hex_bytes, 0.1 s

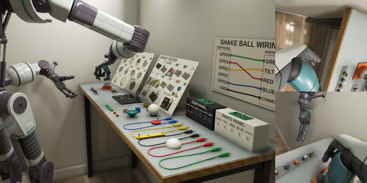R -248 354 1810, -1 100 -3, -80 0 61, 21, tips 24 29 133, 25 87 135, 9 55 93. L -451 392 1791, 94 10 -33, 2 -97 -26, 119, tips 22 14 152, 30 -130 154, 6 -130 154. Base. Camera 424, 0 23 97, 100 0 0

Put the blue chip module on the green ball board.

8AB8078078167DA632D0E800800800800800800800800800800800800800800800000800800800800800800800800800800800800
